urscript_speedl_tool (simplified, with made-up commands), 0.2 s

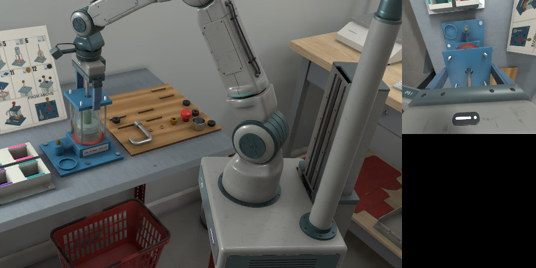R -236 718 1228, -2 100 0, -58 -1 82, 100. Base. Camera 1750, 6 55 83, 99 -12 0

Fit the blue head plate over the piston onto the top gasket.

speedl(in_tool([0.000, 0.000, 0.002, 0.00, 0.00, 0.00]), a=5)
rq_move(0)
set_base([0.000, 0.000, 0.00])
